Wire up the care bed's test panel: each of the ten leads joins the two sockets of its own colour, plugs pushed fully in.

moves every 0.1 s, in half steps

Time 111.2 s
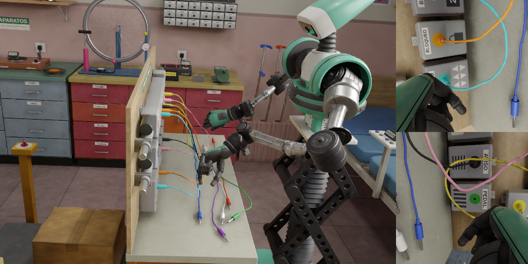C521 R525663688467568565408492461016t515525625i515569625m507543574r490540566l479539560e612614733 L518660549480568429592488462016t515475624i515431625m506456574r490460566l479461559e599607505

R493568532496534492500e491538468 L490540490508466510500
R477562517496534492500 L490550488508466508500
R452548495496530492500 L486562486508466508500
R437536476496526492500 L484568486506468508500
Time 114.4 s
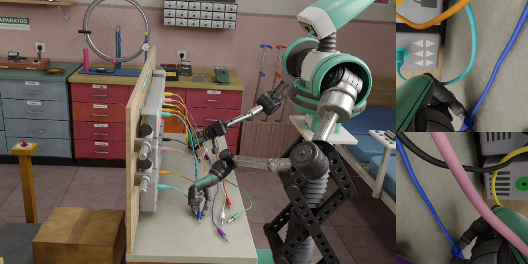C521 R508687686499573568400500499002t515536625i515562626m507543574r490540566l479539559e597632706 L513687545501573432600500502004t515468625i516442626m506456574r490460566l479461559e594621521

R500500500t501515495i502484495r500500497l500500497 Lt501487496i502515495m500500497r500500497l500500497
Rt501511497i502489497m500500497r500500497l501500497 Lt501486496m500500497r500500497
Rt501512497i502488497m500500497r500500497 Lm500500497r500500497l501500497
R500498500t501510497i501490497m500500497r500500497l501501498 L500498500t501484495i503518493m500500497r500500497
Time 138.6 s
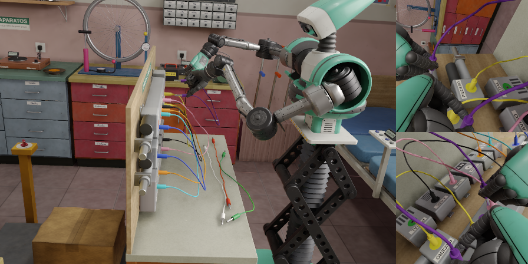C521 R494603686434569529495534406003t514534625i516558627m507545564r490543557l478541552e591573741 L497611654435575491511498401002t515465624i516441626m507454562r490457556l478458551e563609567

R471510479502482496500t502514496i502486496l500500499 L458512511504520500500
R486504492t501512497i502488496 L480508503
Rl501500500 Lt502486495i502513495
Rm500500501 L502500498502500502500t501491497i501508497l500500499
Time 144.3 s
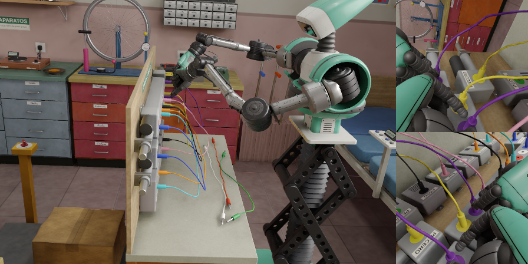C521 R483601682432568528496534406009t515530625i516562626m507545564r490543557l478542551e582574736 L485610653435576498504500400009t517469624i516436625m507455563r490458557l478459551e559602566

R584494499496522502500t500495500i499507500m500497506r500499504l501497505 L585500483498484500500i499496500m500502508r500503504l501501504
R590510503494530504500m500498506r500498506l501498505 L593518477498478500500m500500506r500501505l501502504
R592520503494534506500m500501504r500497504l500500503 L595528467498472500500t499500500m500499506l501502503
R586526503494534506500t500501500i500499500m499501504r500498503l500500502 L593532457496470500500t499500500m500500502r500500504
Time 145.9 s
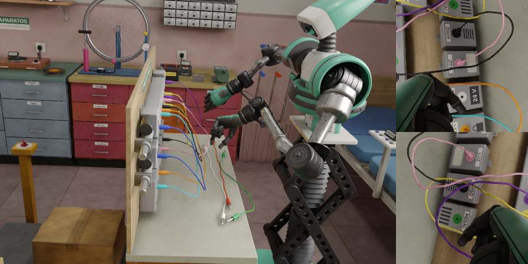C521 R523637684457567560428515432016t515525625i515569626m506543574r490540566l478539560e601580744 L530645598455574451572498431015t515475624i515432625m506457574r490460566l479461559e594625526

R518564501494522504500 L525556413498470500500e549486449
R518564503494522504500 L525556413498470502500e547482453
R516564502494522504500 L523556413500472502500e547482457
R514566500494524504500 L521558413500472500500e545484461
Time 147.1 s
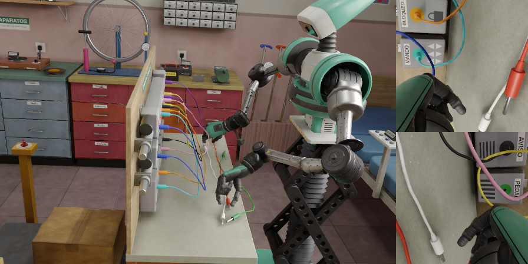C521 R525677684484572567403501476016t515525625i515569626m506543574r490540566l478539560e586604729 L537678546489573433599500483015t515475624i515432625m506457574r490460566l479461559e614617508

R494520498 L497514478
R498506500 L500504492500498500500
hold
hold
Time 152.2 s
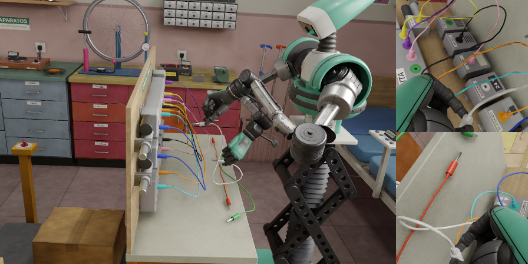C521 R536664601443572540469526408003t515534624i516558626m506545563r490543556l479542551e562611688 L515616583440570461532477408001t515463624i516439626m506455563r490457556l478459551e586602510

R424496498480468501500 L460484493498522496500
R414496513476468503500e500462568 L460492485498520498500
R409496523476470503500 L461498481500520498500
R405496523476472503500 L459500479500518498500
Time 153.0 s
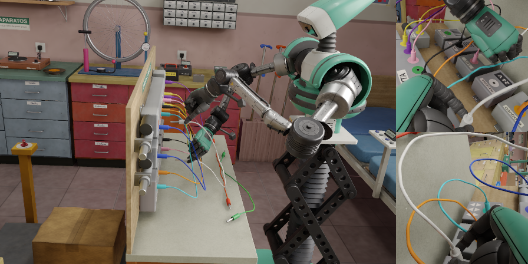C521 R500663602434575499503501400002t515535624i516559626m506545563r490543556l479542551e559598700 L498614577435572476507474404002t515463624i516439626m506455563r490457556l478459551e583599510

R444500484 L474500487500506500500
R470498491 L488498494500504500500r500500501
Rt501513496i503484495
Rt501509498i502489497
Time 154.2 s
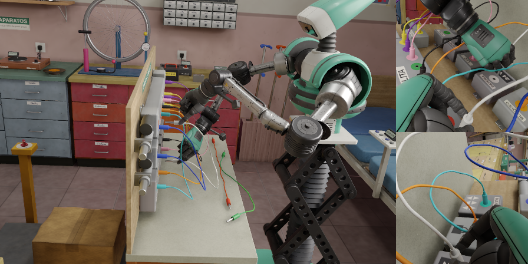C521 R492663600434575498504501400004t515533625i516558626m506545564r490543557l478542552e556595695 L494614576435572478503474404002t515463624i516438626m506455563r490457557l478459551e582598511

hold
hold
hold
hold
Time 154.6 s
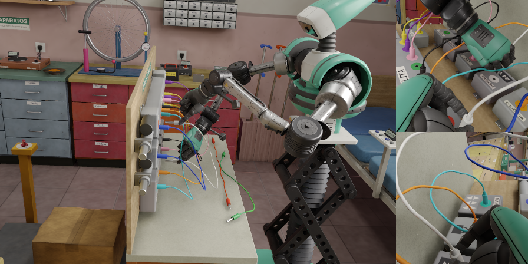C521 R492663600434575498504501400004t515533625i516558626m506545564r490543557l478542552e556595695 L494614576435573478503474404002t515463624i516438626m506455563r490457557l478459551e582598511

hold
hold
hold
hold
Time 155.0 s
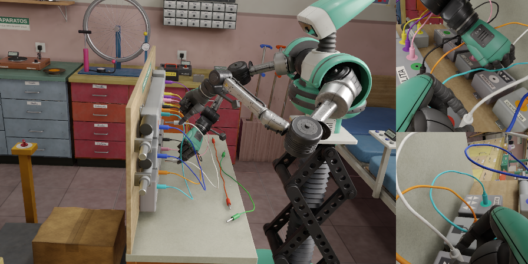C521 R492663600434575498504501400004t515533625i516558626m506545564r490543557l478542552e556595695 L494614576435573478503474404002t515463624i516438626m506455563r490457557l478459551e582598511

hold
R498500502500502500500 L496498496
R494500502 L490498492500498500500
R490500502500504502500 L488498492
R490498502 L486500496
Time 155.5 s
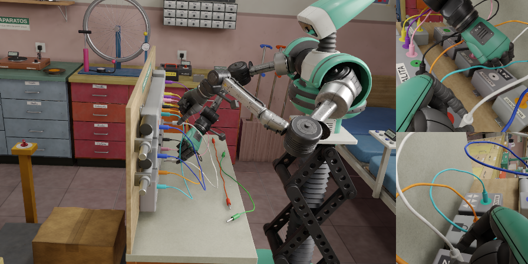C521 R491663600433574499502501400004t515533625i516558626m506545564r490543557l478542552e556596695 L493614574435573478504474404002t515463624i516438626m506455563r490457557l478459551e582598511

R488500502 L486500498
R486498502 L488498498
R484498502500502500500 L488498500
R482498499 L486500500
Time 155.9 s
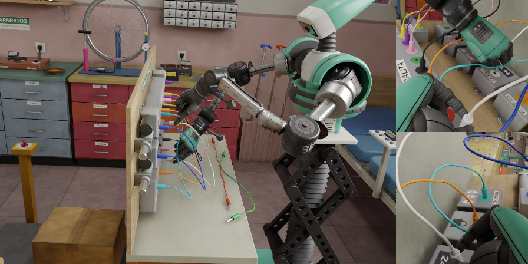C521 R488663600433574500501501400004t515533625i516558626m506545564r490543557l478542552e555595693 L490614574435573478504474404002t515463624i516438626m506455563r490457557l478459551e581598512

R484500500 L486500500
R486500500 L490498500
R492500500 L494498500
hold
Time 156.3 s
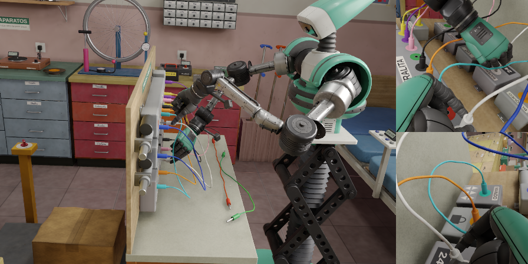C521 R485663600433574500501501400004t515533625i516558626m506545564r490543557l478542552e555594691 L487614574435573478504474404002t515463624i516438626m506455563r490457557l478459551e579598514

hold
hold
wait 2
L502498500
hold
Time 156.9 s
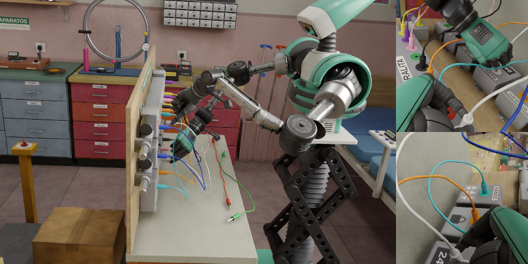C521 R485663600433574500501500400004t515533625i516558626m506545564r490543557l478542552e555594691 L488614574435573478504474404002t515463624i516438626m506455563r490457557l478459551e579598514

hold
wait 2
L498500500
R490498500t501514496i502486495m500499501 L490500500t501488496i502512496m500501501r500501500l500500501
R480498499t502520493i504480492 L480500501t501482493i502518493m500500501
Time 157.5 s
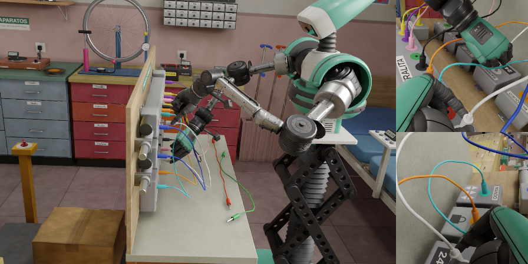C521 R485663600433574500501501400003t515533625i516558626m506545564r490543557l478542552e554594691 L487614574435573478504474404001t515463624i516438626m506455564r490457557l478459551e579598514

R474498499m500500499r500500499 L474500499r500500499
R472502501t502524491i503476489l500500499 L474500499i503518494m500499499l500500499
R472502501t502527489i501472486e489478478 L474500497t501480492i503520493
R470502503t504530487i501469484 L472502497t502477490i504523491
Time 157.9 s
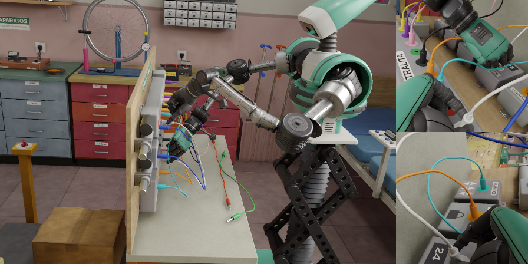C521 R481662600433574500501500400002t514535624i519557626m506545563r490543556l478542551e553591687 L483614574435573478504474404001t516463624i515439625m506455563r490457556l478459551e576598517

R470504501t505533484i504466481 L472502497t502474488i505527488
R474504503t506537482i506463479 L474502497t503470486i506530486
R480502505t506539480i507462477 L480502495t503467483i507533483
Lt502464480i507536480
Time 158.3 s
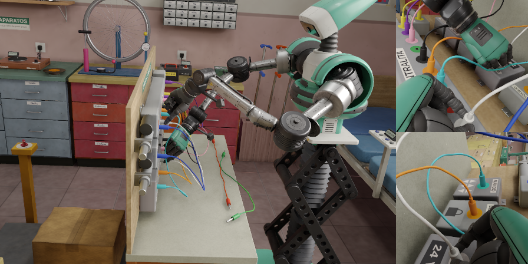C521 R479662600433574499501500400001t514535624i517557626m506545563r490543556l478542551e552588685 L481614574435573478504474404000t517462624i516439625m506455563r490457556l478459551e575598518

R480504503
hold
hold
hold
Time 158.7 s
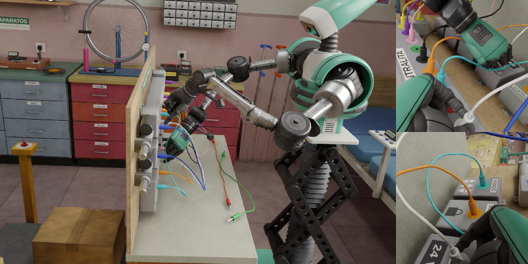C521 R479662600433575499501500400001t514535624i517557626m506545563r490543556l478542551e551588685 L481614574435573478503474404000t517462624i516439625m506455563r490457556l478459551e575598518

hold
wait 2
Rt506538481 Lt501467482i506535481
R486504504t505533484i506466481m500500501l500500501 L486504498t500483493i503518493
R490504504t503516494i502485493m500500504r500498503l500500503 L490504498t500501500i499500500
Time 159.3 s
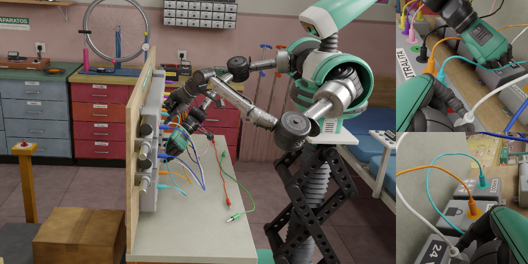C521 R479662600433574499501500400001t514535624i517557626m506545563r490543556l478542551e552588685 L481614574435573478504474404000t517462624i517439625m506455563r490457556l478459551e575598518

R494504506t501497499i499505498m500499509r500499505l501498506 L494504498i499499500
R500502504t501491500i498511499m500499509r500498508l501498507 L500502498t500501500i499499500
R520494503t501489501i498512500 L514492502t500501500i500499500
R544482501m500500503r500499504l500499503 L528480505t500503500i500498500
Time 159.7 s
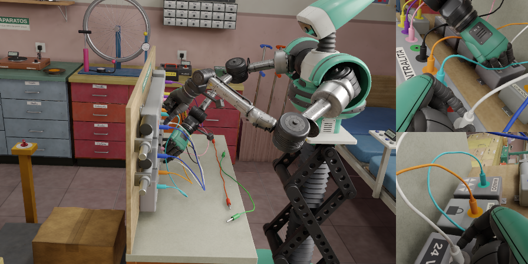C521 R479663600433574500501501400013t515528624i515566625m506544573r490540564l479539558e552590688 L481613574435573478504474404004t517464624i516436626m506455563r490457556l478459551e575598517

R562472504t500497500i499503500 L540474507t499511500i500492499m500500503r500501504l500501501
R570470504498504500500i500499500r500500501 L548482505504498502500i499494499m500501506l501502505
R584478504496512500500t500501500 L562510496510492502500t498507500i499498500m500500506l501501504
R596488507496520502500 L574538484516488504500m500500506r500503504
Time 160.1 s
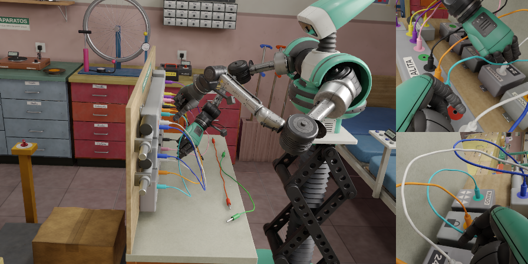C521 R494657601433574501497499400017t515525624i515569625m506544574r490540566l478539560e557596698 L491611574435572478507477403016t516474624i515430625m506455568r490458560l478460555e581598512

R604492509494526502500e541558537 L585556478522486505500r500502504l500500502
R606492511494530502500e539554527 L589564477522486505500e614486433
R604494517494532502500e541552519 L589568477522484505500m500500502r500500502l500500502
R597498529494534502500e544548517 L585570476520482505500r500500502l500500502
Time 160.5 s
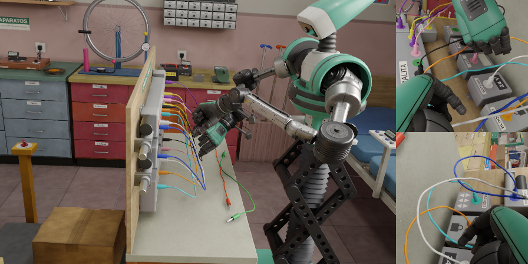C521 R515656604433574512477495403016t515525624i515569625m506544574r490540566l478539560e566607705 L509624570434573482518493402016t515475624i515432626m507455572r490460564l478460557e604596498

R583504550496538502500e543540521 L573572476516482504500
R568510566496540500500e543532527 L559572478512482504500m500501501r500499501
R546516583498540500500e543522535 L543568477506482502500l501501502
R527522595502538500500e541512541 L529566479502480500500
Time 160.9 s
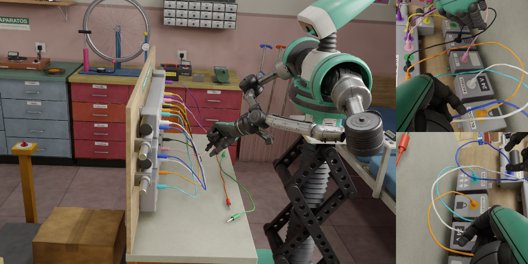C521 R530657618438574526452490413016t515525624i515569625m506544574r490540566l478539560e575614711 L522638565434573480531502405016t515475624i515432626m507456574r490460566l478461559e618587493

R513524604502538500500e541500545 L517562478500480500500m500500501
R507524608502538500500e539492545 L513562478498478500500
R505522610502540498500 L511560476496478500500
R505522608504538498500 L511560478496480498500
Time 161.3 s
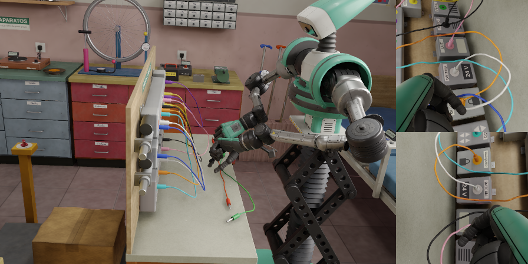C521 R532661640447574542430491429016t515525624i515569625m506544574r490540566l478539560e584613721 L525651560438573470545501411016t515475624i515432626m507456574r490460566l479461560e621593494

R505522604504538498500 L511558478496480498500
R505522598502540500500 L513556478496480500500
R506524584502540498500 L519552479498482500500
R508524570502540498500e510500506 L525548479498484500500
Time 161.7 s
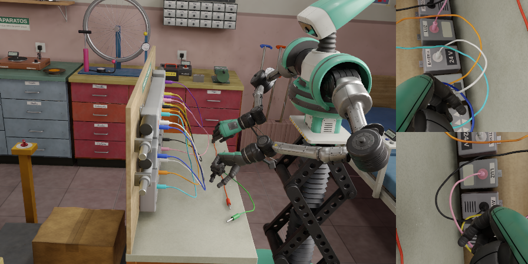C521 R534666661461573556413492451016t515525624i515569625m506544574r490540566l478539560e591611727 L528663555444573460557499418016t515475624i515432626m507456574r490460566l479461560e625601497

R510524552502538496500 L531544479498486500500
R513524538502538496500 L535540479500488500500
R515526522502540496500 L541534479500490500500
R516526510502540496500 L543530479500492500500
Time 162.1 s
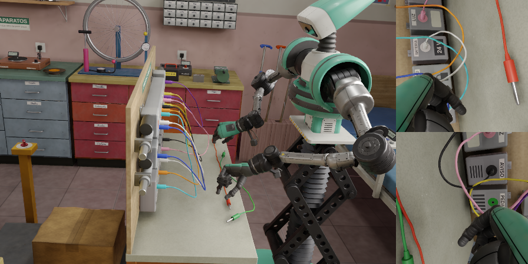C521 R537671670480574565403494477016t515525624i515569625m506544574r490540566l478539560e591614725 L535671550448572455564499423016t515475624i515432626m507456574r490460566l479461560e632603498

R516526502502538494500 L547528481500492500500
R518526499502538494500 L547528481500492500500
R518526497502538494500 L547526483500492500500
R516524498502536496500 L545524483500494500500
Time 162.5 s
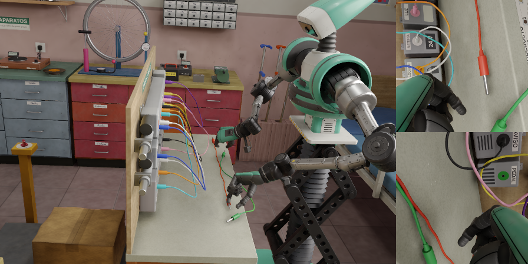C521 R542677671502573568400498504016t515525624i515569625m506544574r490540566l478539560e590622716 L545677546450573453568499427016t515475624i515432626m507456574r490460566l479461560e638601498

R512518498502528496500 L534518487500496500500
R508512498502518496500 L522512491500496500500
R504504500 L510506494
R502502500500502500500
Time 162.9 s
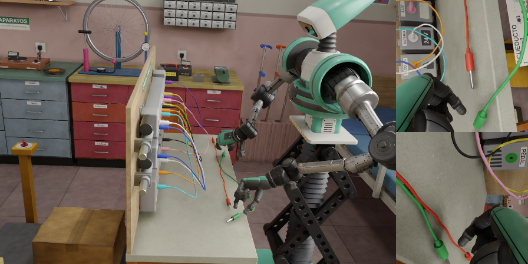C521 R544680670513572568402501519016t515525624i515569625m506544574r490540566l478539560e590625711 L550680544451573452570500429016t515475624i515432626m507456574r490460566l479461560e642600499

hold
hold
R492516498500504500500e492500492 L490516504502498500500
R486532496498506502500t500503500i500498500 L482532505t500498500i500504500
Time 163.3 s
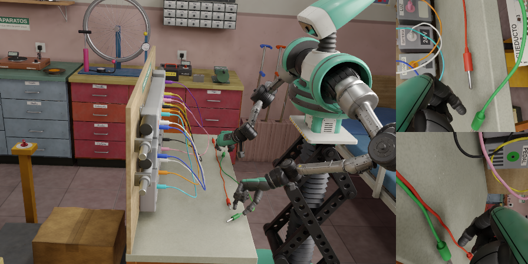C521 R543682670514573567402500521016t515525624i515569625m506544574r490540566l478539560e590625711 L549682544452573452571500430016t515475624i515432626m507456574r490460566l479461560e642602500

R486536496t500505500i500496500 L484536504502498500500t500496500i500506500
R494530498500502500500t500505500i500496500 L494530502t500496500
R498518500t500505500i500495500 L500518502t500496500i501506500
Rt500504500i500495500 Lt500496500i501506500
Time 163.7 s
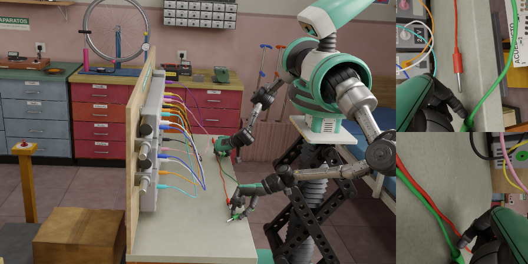C521 R542687670515573567403500522009t514531625i515565626m506544574r490540566l478539560e589627708 L547687545452573452571501430008t515470624i515438626m507456574r490460566l479461560e643608503

Rt501505500i501495500 Li501506500
Rt501505500i501494500 Lt500496500i501508499
R502500500t500505500i501493500 L502502498t500496500i501509499
Rt500505500i501492500 Lt500501500
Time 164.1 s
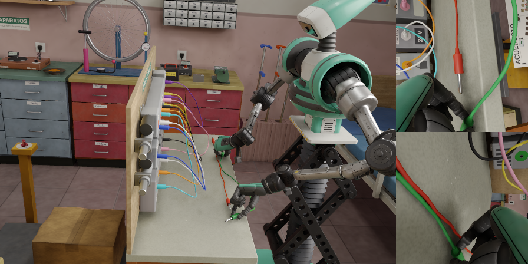C521 R542687670515573567402500522003t515535625i515562627m506544574r490540566l478539560e589627708 L547687545451573452571501430004t515468625i515441627m507456574r490460566l479461560e643608503

R502500502t500503499i501494498 Lt500497499i501508498m500500499l500500499
R502500502t501507497i502491496m500500499r500500499l501500499 L502502498t501491497i502511495m500500497r500500498l500500498
Rt501511496i502487495m500500497r500500497l501500497 Lt501487496i502513495r500500497l501500497
Rt501510497i501491497 Lm500500497
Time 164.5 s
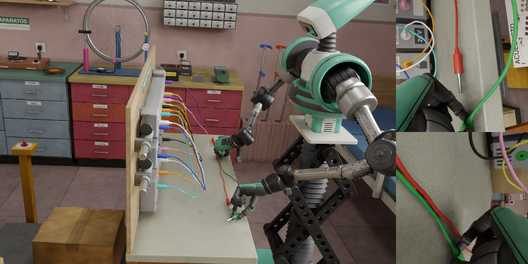C521 R542687670515573567402500522002t515535624i515560626m507544572r490540564l479539558e589627708 L547687545452573452571501430003t515468624i516443626m507456572r491460564l479461558e643608503

Rt501507498i501493498m500500497r500500497l501500497 L502500498t501486496i502515495m500500497r500500497l501499497
R500496500t501508498i501492498m500500497r500500497l501500497 L502498498t502484495i503517494m500500497r500500497
R500490500m500500497 L502492500m500500497l500500498
R500470498m500500497r500500497l500501498 L508474502t501489497i502512496m500500497r499500497l500500498
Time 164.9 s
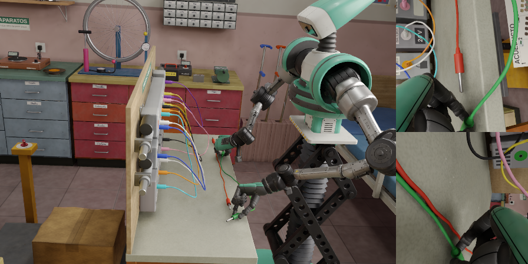C521 R542685670515573567402500522002t515535625i515560626m507544569r491540561l480539555e589627708 L547686545452573452571501430003t515467624i516443626m507456568r491460561l479461555e643607503

R498454496500498500500m500500497 L514458506t501492498i501508497m500500497l500500498
R494448498502486496500 L509452522m500500497r500499497l500499498
R490452500506474492500m500500497r499501499l500501499 L501456540500502500500
R486460502506468492500 L491464550500504500500l500499499
